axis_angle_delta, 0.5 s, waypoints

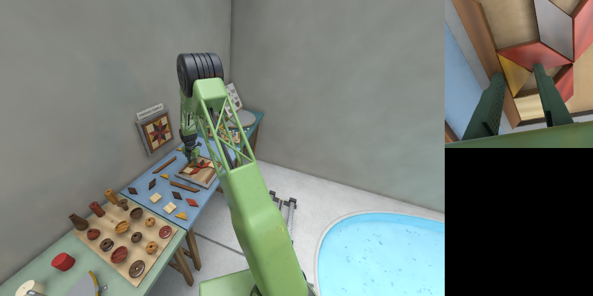R 824 214 29, 0 0 -100, -62 -79 0, 38. Base. Head -12 36. Camera 26 176 721, 79 -17 -58, -21 -98 0

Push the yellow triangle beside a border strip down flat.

gripper: 1.1
base: 0.0 0.0 0.0
head: 0.2 0.0
